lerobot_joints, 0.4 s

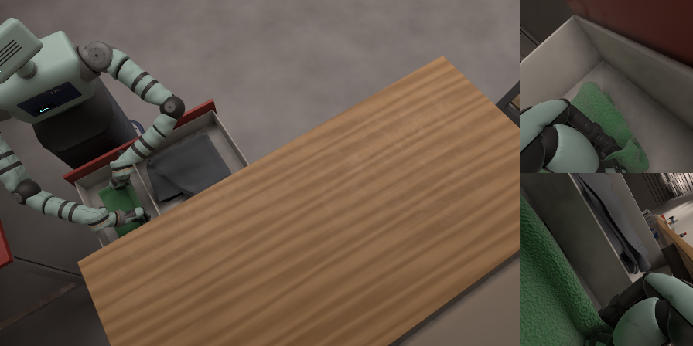R joints 65 15 -43 60 90 -61 -47, 594 63 26, 21 14 -97, -3 99 13, 0, tips 13 26 104, 18 40 105, 3 38 105. L joints 77 45 -83 106 96 -61 3, 405 47 26, -14 24 -96, 3 97 24, 3, tips 10 -25 105, 18 -40 105, 4 -42 105. Torso joints 130. Base. Camera 1199 290 1424, -36 18 -92, 51 86 -3
{"right_j1.pos": 64.5, "right_j2.pos": 15.1, "right_j3.pos": -42.5, "right_j4.pos": 60.4, "right_j5.pos": 89.7, "right_j6.pos": -61.2, "right_j7.pos": -46.6, "right_grip.pos": 0, "right_thumb_x.pos": 13.5, "right_thumb_y.pos": 26.1, "right_thumb_z.pos": 103.8, "right_index_x.pos": 18.0, "right_index_y.pos": 40.5, "right_index_z.pos": 104.9, "right_middle_x.pos": 3.5, "right_middle_y.pos": 37.7, "right_middle_z.pos": 105.1, "left_j1.pos": 77.2, "left_j2.pos": 44.9, "left_j3.pos": -83.5, "left_j4.pos": 105.7, "left_j5.pos": 96.4, "left_j6.pos": -61.2, "left_j7.pos": 3.0, "left_grip.pos": 4, "left_thumb_x.pos": 10.1, "left_thumb_y.pos": -25.2, "left_thumb_z.pos": 105.5, "left_index_x.pos": 17.9, "left_index_y.pos": -40.3, "left_index_z.pos": 104.9, "left_middle_x.pos": 3.9, "left_middle_y.pos": -41.8, "left_middle_z.pos": 104.7, "t1.pos": 129.7, "forward.pos": 0.0, "left.pos": 0.0, "turn_left.pos": 0.0}

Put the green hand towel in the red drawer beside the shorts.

{"right_j1.pos": 63.3, "right_j2.pos": 14.3, "right_j3.pos": -40.3, "right_j4.pos": 59.0, "right_j5.pos": 92.8, "right_j6.pos": -59.9, "right_j7.pos": -52.3, "right_grip.pos": 0, "right_thumb_x.pos": 17.2, "right_thumb_y.pos": 61.3, "right_thumb_z.pos": 85.8, "right_index_x.pos": 14.3, "right_index_y.pos": 17.0, "right_index_z.pos": 90.7, "right_middle_x.pos": 4.9, "right_middle_y.pos": 25.8, "right_middle_z.pos": 97.1, "left_j1.pos": 76.0, "left_j2.pos": 47.0, "left_j3.pos": -83.0, "left_j4.pos": 106.8, "left_j5.pos": 96.1, "left_j6.pos": -60.1, "left_j7.pos": 1.5, "left_grip.pos": 0, "left_thumb_x.pos": 18.2, "left_thumb_y.pos": -66.7, "left_thumb_z.pos": 83.7, "left_index_x.pos": 14.3, "left_index_y.pos": -15.7, "left_index_z.pos": 89.7, "left_middle_x.pos": 4.4, "left_middle_y.pos": -29.8, "left_middle_z.pos": 98.0, "t1.pos": 129.4, "forward.pos": 0.0, "left.pos": -0.2, "turn_left.pos": 0.0}
